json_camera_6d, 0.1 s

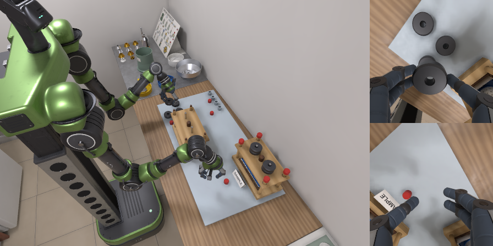R 126 250 1037, 4 65 76, -98 -10 14, 41, tips 0 -30 146, 12 29 147, -12 28 146. L -96 -141 1375, 4 64 77, 83 40 -38, 48, tips 0 32 144, 12 -32 146, -12 -34 147. Base. Camera 1085, -4 -65 -76
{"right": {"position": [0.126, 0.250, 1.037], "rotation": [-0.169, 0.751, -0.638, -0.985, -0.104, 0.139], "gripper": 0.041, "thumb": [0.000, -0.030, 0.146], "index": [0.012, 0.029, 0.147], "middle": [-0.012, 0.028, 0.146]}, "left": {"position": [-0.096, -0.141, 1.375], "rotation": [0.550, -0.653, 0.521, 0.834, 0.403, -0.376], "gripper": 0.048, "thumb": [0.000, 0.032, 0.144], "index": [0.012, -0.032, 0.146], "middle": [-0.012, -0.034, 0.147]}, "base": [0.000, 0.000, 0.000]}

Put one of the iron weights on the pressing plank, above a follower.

{"right": {"position": [0.126, 0.250, 1.037], "rotation": [-0.169, 0.752, -0.638, -0.985, -0.104, 0.139], "gripper": 0.042, "thumb": [0.000, -0.030, 0.146], "index": [0.012, 0.029, 0.147], "middle": [-0.012, 0.028, 0.146]}, "left": {"position": [-0.071, -0.137, 1.313], "rotation": [0.538, -0.657, 0.528, 0.842, 0.393, -0.369], "gripper": 0.034, "thumb": [0.000, 0.009, 0.137], "index": [0.012, -0.014, 0.142], "middle": [-0.012, -0.013, 0.142]}, "base": [0.000, 0.000, 0.000]}
